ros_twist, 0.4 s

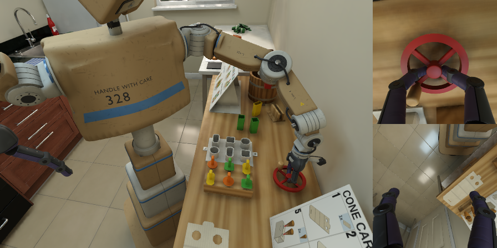R 343 -299 453, 0 0 -100, 0 100 0, 126, tips 0 -74 146, 0 74 147. L 448 445 39, 0 0 -100, 69 -73 0, 19, tips 0 17 145, 0 -19 146. Base. Camera 675 -120 760, -68 34 -65, 50 87 -6

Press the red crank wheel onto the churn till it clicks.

right_twist: {linear: {x: 0.000, y: 0.001, z: 0.000}, angular: {x: 0.00, y: 0.00, z: 0.00}}
right_gripper: {position: 0.126}
right_thumb: {thumb_x: 0.000, thumb_y: 0.000, thumb_z: 0.000}
right_index: {index_x: 0.000, index_y: 0.000, index_z: 0.000}
left_twist: {linear: {x: -0.025, y: -0.014, z: 0.261}, angular: {x: -0.01, y: 0.00, z: -0.13}}
left_gripper: {position: 0.005}
left_thumb: {thumb_x: 0.000, thumb_y: 0.000, thumb_z: 0.000}
left_index: {index_x: 0.000, index_y: 0.000, index_z: 0.000}
cmd_vel: {linear: {x: 0.000, y: 0.000}, angular: {z: 0.000}}
